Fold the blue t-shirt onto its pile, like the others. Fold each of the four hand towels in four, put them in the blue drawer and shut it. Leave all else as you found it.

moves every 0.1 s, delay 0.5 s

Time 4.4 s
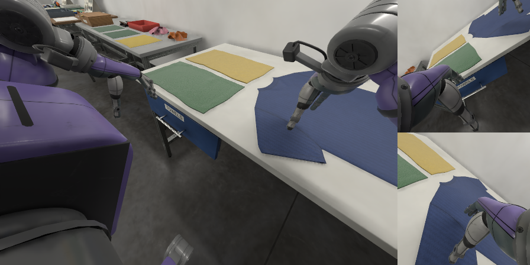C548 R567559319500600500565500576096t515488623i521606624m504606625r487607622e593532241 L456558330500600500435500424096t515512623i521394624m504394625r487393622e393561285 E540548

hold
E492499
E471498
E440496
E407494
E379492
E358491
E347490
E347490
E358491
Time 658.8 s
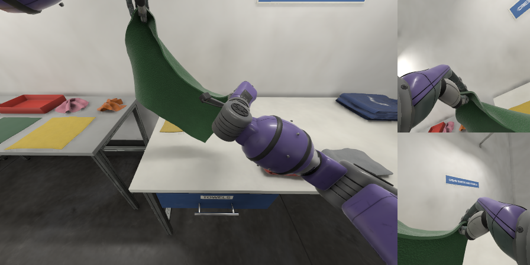C541 R534552364495558581566441546000t517543623i521556625m504554624r488551622e585565284 L464499366487584553513555417001t514461624i521446626m504444625r488452620e413506286 E500540

R508477499495491491500 L495510497501506498500
R507478499495492491500 L495510497501504499500
R507478500495492491500e509477499 L496510498
R506478500495492491500 L497510499500501500500e495503496
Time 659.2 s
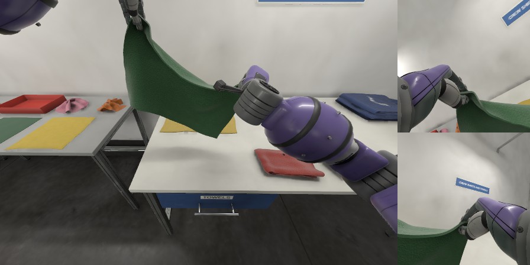C540 R538544363494565576552437558000t517543623i521556625m504554624r488551622e591559283 L461503365494583556506556417001t514461624i521446626m504444625r488452620e407510283 E500540

R505479500495493492500 L498510499e495503496
R504480499495493492500 L499508498e496503497
R504482500496493493500 L499509498e497503498
R503482500496494493500 L499508498
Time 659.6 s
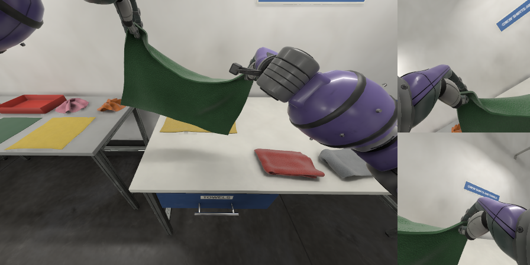C540 R542533363495572569533436569000t517543623i521556625m504554624r488551622e598548282 L458507364500582558500558418001t514461624i521446626m504444625r488452620e400516279 E500540

R502483500496494494500 L500508498
R501485499497495494500 L500508499
R502486500497495494500 L500507499
R501488500497496495500 L500505499
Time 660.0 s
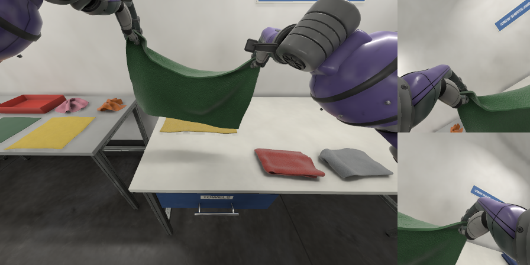C541 R544524362497577563517438576000t517543623i521556625m504554624r488551622e600540282 L458511363500582558499558418001t514461624i521446626m504444625r488452620e399517278 E500540

R501493500 L500503499
R500497500500499499500
R500500500
hold
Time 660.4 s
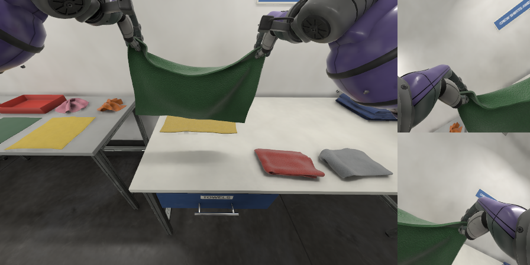C541 R545518362500581559505441580000t517543623i521556625m504554624r488551622e600535282 L458515363500582558499558418001t514461624i521446626m504444625r488452620e398519277 E500540

hold
hold
hold
hold
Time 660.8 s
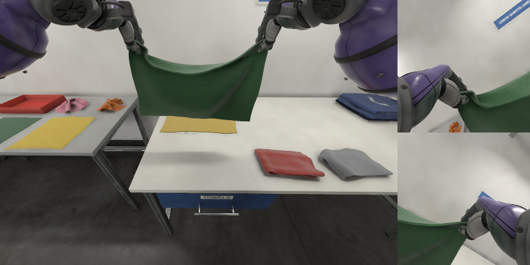C541 R545515362500582558500442582000t517543623i521556625m504554624r488551622e599533283 L458516362500582558499558418001t514461624i521446626m504444625r488452620e397519277 E500540

hold
hold
hold
hold
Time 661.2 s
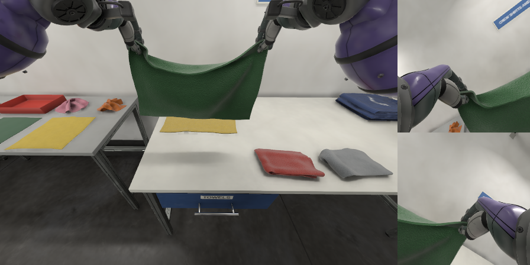C541 R545516362500582558500442582000t517543623i521556625m504554624r488551622e599533283 L458516362500582558499558418001t514461624i521446626m504444625r488452620e397519277 E500540

hold
hold
hold
hold
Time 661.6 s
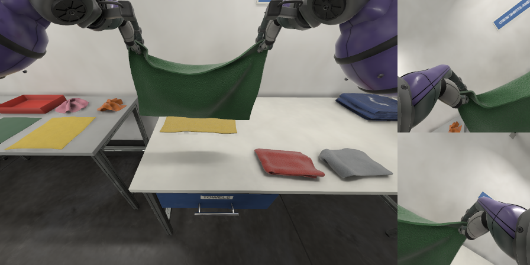C541 R546516362500582558500442582000t517543623i521556625m504554624r488551622e599533283 L458516362500582558499558418001t514461624i521446626m504444625r488452620e397519277 E500540

hold
hold
hold
hold
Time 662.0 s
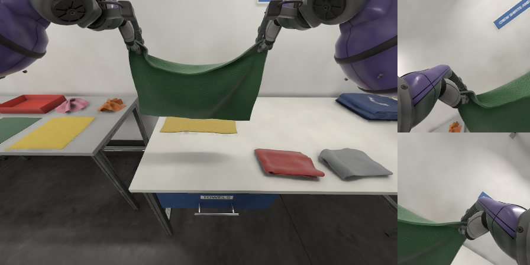C541 R546516362500582558500442582000t517543623i521556625m504554624r488551622e599533283 L458516362500582558499558418001t514461624i521446626m504444625r488452620e397519277 E500540

hold
hold
hold
hold
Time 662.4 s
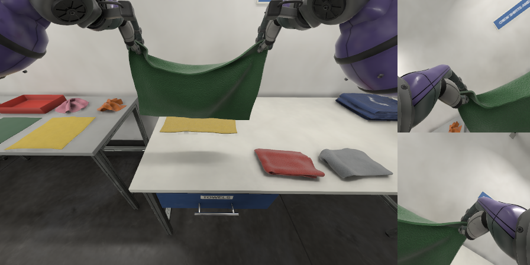C541 R546516362500582558500442582000t517543623i521556625m504554624r488551622e599533283 L458516362500582558499558418001t514461624i521446626m504444625r488452620e397519277 E500540

hold
hold
hold
hold
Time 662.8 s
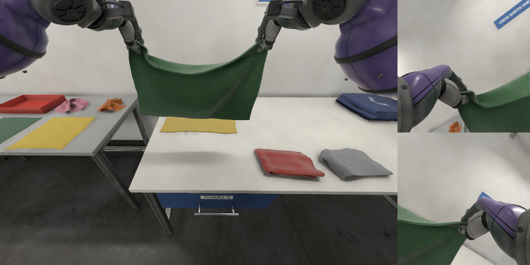C541 R546516362500582558500442582000t517543623i521556625m504554624r488551622e599533283 L458516362500582558499558418001t514461624i521446626m504444625r488452620e397519277 E500540

hold
hold
hold
hold
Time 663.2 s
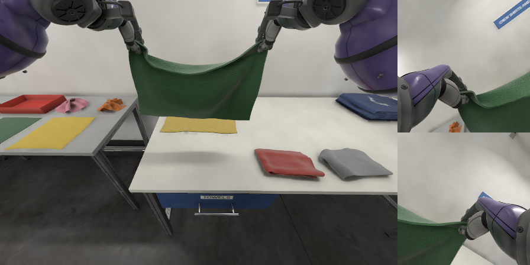C541 R546516362500582558500442582000t517543623i521556625m504554624r488551622e599533283 L458516362500582558499558418001t514461624i521446626m504444625r488452620e397519277 E500540

R501508491498500500500 L500509492498500499500
R503516483496500500500 L500517483496500497500
R503519479496500500500i498483493 L500521479496500497500
R503519479495500500500 L500521479495501497500
R502520479495500500500i499483493 L500522479495501497500
